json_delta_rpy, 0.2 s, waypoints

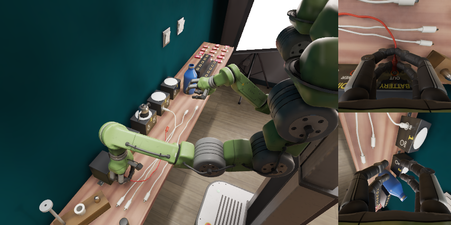R 444 -192 149, 67 -20 -71, 74 22 64, 25, tips 18 -21 147, 18 20 147, -18 21 147, -18 -21 147. L 532 326 45, -1 0 -100, 2 100 0, 0, tips 19 5 143, 18 -5 143, -18 -11 145, -18 12 145. Base. Camera 214 621 766, 30 -67 -68, -91 -42 2

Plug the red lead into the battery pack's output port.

{"right": {"position": {"x": -0.3, "y": -0.2, "z": 0.1}, "grip": 0.19, "thumb": {"thumb_x": 0.0, "thumb_y": -0.1, "thumb_z": 0.0}, "index": {"index_x": 0.0, "index_y": -0.2, "index_z": 0.2}, "middle": {"middle_x": 0.0, "middle_y": -0.3, "middle_z": -0.1}, "ring": {"ring_x": 0.0, "ring_y": 0.3, "ring_z": 0.1}}, "left": {"position": {"x": 9.6, "y": 0.4, "z": 1.4}, "rotation": {"roll": 0.1, "pitch": -0.3, "yaw": 0.5}, "thumb": {"thumb_x": -0.1, "thumb_y": -18.4, "thumb_z": -10.8}, "index": {"index_x": 0.0, "index_y": 28.2, "index_z": -19.0}, "middle": {"middle_x": 0.0, "middle_y": 34.9, "middle_z": -22.0}, "ring": {"ring_x": 0.0, "ring_y": -35.1, "ring_z": -21.3}}, "base": {"forward": 0.4, "left": -0.2, "turn_left": 0.0}}
